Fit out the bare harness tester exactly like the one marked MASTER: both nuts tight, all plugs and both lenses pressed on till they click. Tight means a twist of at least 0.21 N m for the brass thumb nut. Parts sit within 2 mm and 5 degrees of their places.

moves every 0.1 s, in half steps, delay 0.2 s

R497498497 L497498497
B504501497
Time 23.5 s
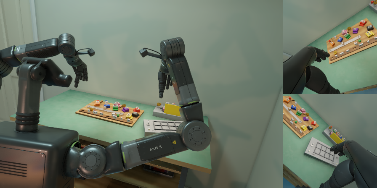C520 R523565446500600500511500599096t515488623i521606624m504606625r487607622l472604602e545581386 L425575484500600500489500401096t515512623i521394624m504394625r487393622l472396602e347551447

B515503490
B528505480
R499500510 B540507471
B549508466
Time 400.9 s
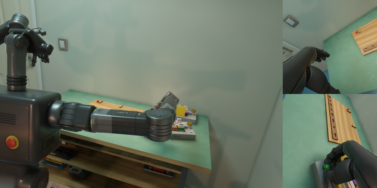C520 R519634488500600499429501570010t515533624i524559626m506559625r490540565l479539559e518582400 L363559507500600500486500401096t515512623i521394624m504394625r487393622l472396602e292550493

hold
Rr500500497l500500498
Rr499500497l500500498
R498504499
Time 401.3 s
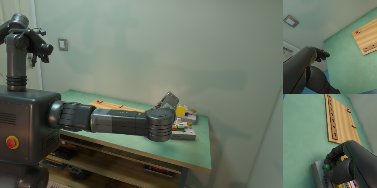C520 R519634488500600499429501570009t514535624i524559626m507558624r491540561l479540555e518582400 L363559507500600500486500401096t515512623i521394624m504394625r487393622l472396602e292550493

R498510499t503515495r500501497l500501498
R498512499t503516495i498490496m499495498r500501498l500501498
R498514499t504518494i498489496m499494498
Rt504521492i498488495m499493497r500501499l500501499
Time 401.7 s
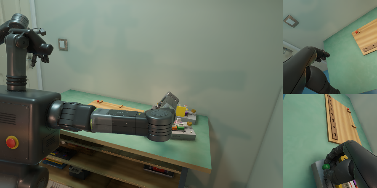C520 R519635488500600500429500570009t514534624i524559626m507558624r490540558l479540553e518582400 L363559507500600500486500401096t515512623i521394624m504394625r487393622l472396602e292550493

Rt504522492i498487495m500493497
R498506499r500502499l500501499
R498500499
R498496499
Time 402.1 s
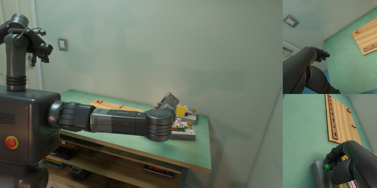C520 R519635488500600500429500571008t514534624i525558625m506557624r490541557l478541551e518582400 L363559507500600500486500401096t515512623i521394624m504394625r487393622l472396602e292550493

R496494499
R496494499
Rt504519493i496488496m499494497r499501500
hold
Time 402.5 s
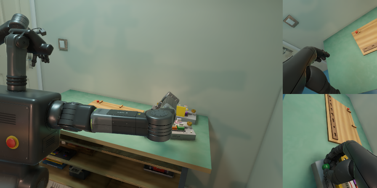C520 R519635488500600499429501570008t515535624i525558625m506557624r490543556l478542551e518582400 L363559507500600500486500401096t515512623i521394624m504394625r487393622l472396602e292550493

Rt503511496i497491497m500497499
Rt503511497i498491497m500498500
Rt502506499i499496499m500499500
Rt500501500i501500500m499500500
Rt500500499i500501500m500501500
Rt500499500i500502500m500502500
Rt500499500i499502500m500503500
Rt500498500i500503500m500504500
Rt501493499i500507499m500507500r500498503l500499503
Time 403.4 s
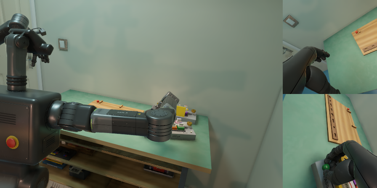C520 R519634488500600499429501570012t514532624i524560626m505558624r490543556l478542551e518582400 L363559507500600500486500401096t515512623i521394624m504394625r487393622l472396602e292550493

Rt501493500m501507501r500499503
Rt501496500r500498506l501498506
Rr500499504l500499503
R498482499500502500500m500502500
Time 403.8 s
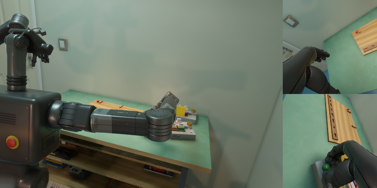C520 R519635488500600499429501570025t515526624i524567625m506566625r490542559l478541553e518582400 L363559507500600500486500401096t515512623i521394624m504394625r487393622l472396602e292550493

R497458501500504500500m500501500r500500502l500500502e501506498
R477444522500512500500r500500502
R447454553501524498500r500500502
R418472581500532500500r500500502l501500502
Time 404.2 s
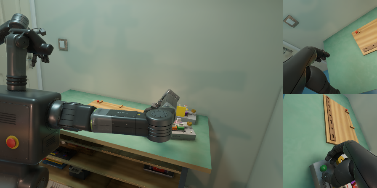C520 R518630488500600500431500572027t515526624i524568625m506568625r490541563l478540557e518582399 L363559507500600500486500401096t515512623i521394624m504394625r487393622l472396602e292550493

R406482596500532500500r500500502
R403490601500528500500
R403494599501526498500r500499501
R401496601502526501500
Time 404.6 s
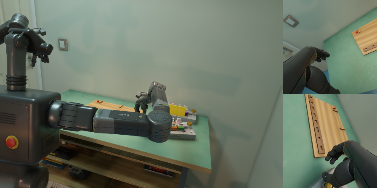C520 R503625505500600499446501584026t515526624i524568625m506568625r490541565l479540559e520588408 L363559507500600500486500401096t515512623i521394624m504394625r487393622l472396602e291549493

R401498599502526501500
R401502599502524501500e469534618
R403502599501524498500e460524619
R401504599501522498500e449518620
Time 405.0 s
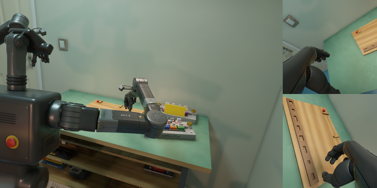C520 R484625525500600499461501592026t515526624i524568625m506568625r490540566l479540559e518598430 L363559507500600500486500401096t515512623i521394624m504394625r487393622l472396602e292549493

R401506599501522498500e439516618
R404506598502522501500e431510611
R403508599502524501500
R404510598503524499500
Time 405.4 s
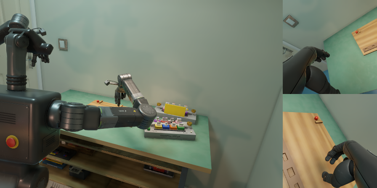C520 R465626546500600499476501597026t515526624i524568625m506568625r490540566l479540559e508602454 L363560508500600500486500401096t515512623i521394624m504394625r487393622l472396602e292549493

R404514598501524498500
R404516598501526498500
R406518598501526498500
R410522593503528499500
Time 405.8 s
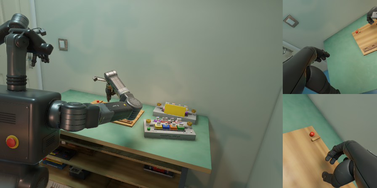C520 R446628566500600499492501600026t515526624i524568625m506568625r490540566l479540559e491603475 L363559507500600500486500401096t515512623i521394624m504394625r487393622l472396602e292549493

R413526590502530501500
R430534571502528501500
R456540546501524498500
R482536521501516498500
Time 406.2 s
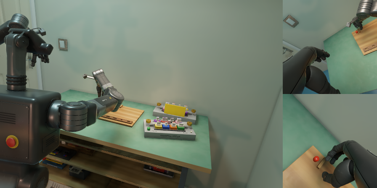C520 R428633585500600499511501599026t515526624i524568625m506568625r490540566l479540559e466600491 L363560508500600500486500401096t515512623i521394624m504394625r487393622l472396602e292549493

R498520506
R504506499502502501500
hold
hold
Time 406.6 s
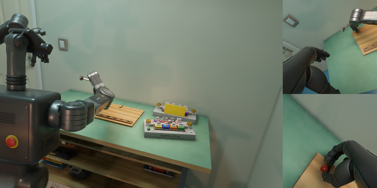C520 R424638589500600499521501598026t515526624i524568625m506568625r490540566l479540559e453600494 L363560508500600500486500401096t515512623i521394624m504394625r487393622l472396602e292549493

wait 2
R503500497
hold
R503500497
hold
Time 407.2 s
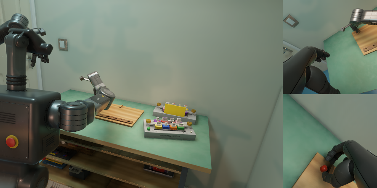C520 R424639589500600500521500598026t515526624i524568625m506568625r490540566l479540559e454600494 L363559508500600500486500401096t515512623i521394624m504394625r487393622l472396602e292549493

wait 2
R499504496
R500510494502502501500
R499512496
R501508498t500502500i500498500m500497500
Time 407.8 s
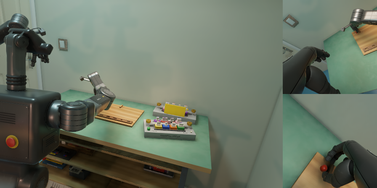C520 R425639589500600500521500598026t515526624i524568625m506568625r490540566l479540559e454600494 L363559508500600500486500401096t515512623i521394624m504394625r487393622l472396602e292549493

R499506497t500507500i500492500m500495500e500496500
R499504496t500509500i500490500m500495500
R501500498t500503500i500495500m500495500
Rt500503500i500496500m500495500
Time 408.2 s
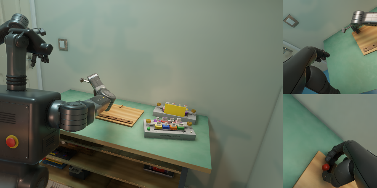C520 R424642589500600500522500598022t515528624i524566625m506565625r490540566l479540559e455602494 L363560508500600500486500401096t515512623i521394624m504394625r487393622l472396602e292549493

Rt500503499i499498499m500498499
Rt501510497i499495498m500497498r500501498l500500498
Rt502513496i499494498m500496498r500500497
R504482495t502514495i499492497m500495497l501500497
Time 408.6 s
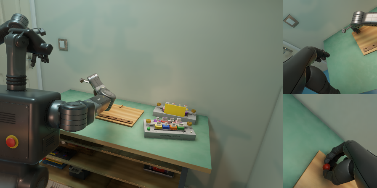C520 R424642589500600500521500598013t515532624i524560626m506560625r490540566l479540559e455601494 L363559507500600500486500401096t515512623i521394624m504394625r487393622l472396602e292549493

R507456492500502500500t502514495i498491497m500494497r500500497
R531436477500508500500i498490497r500500497l501501498
R567436456500512500500l500500498
R601446436500514500500r500500497l500500498
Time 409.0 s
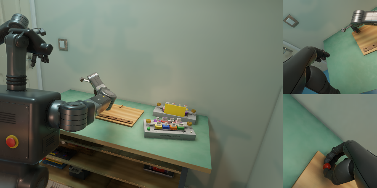C520 R425639589500600500522500598010t515535623i524560625m506560624r490540563l479540556e456600494 L363560508500600500486500401096t515512623i521394624m504394625r487393622l472396602e292549493

R618458425500514500500t502516495i498489497m499493498l500500498
R624466421500514500500t502518494i498488496m499492497r500501497l500501498e614502443
R624472419498512499500t503520493l500501498e608498434
R624476419497512501500t503521492i497487495m500491496r500501498l500501498e602498428
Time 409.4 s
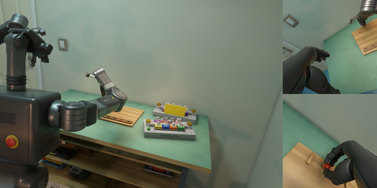C520 R442628578500600501530499595010t515535623i524559626m506559624r490540560l479540554e474599488 L363559507500600500486500401096t515512623i521394624m504394625r487393622l472396602e292549493

R624478419497510501500r500501498e593500423
R624480419497510501500e585498416
R624482419498510499500e578494411
R624486419498510499500r500502499
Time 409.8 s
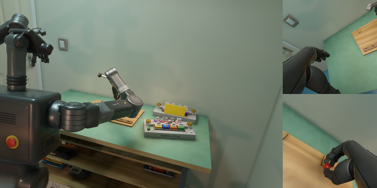C520 R466623562500600501538499592009t515535623i524559626m506559624r490541557l478541552e495599473 L363560507500600500486500401096t515512623i521394624m504394625r487393622l472396602e292550493

R622486418498510499500t502514495i498490496m499495498l500501499
R622486420500510500500
R624488419500510500500
R622488420500510500500
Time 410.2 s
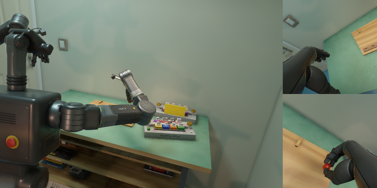C520 R490621546500600500544500590009t515535624i524559626m506559624r490543556l478542551e509598455 L363559507500600500486500401096t515512623i521394624m504394625r487393622l472396602e292549493

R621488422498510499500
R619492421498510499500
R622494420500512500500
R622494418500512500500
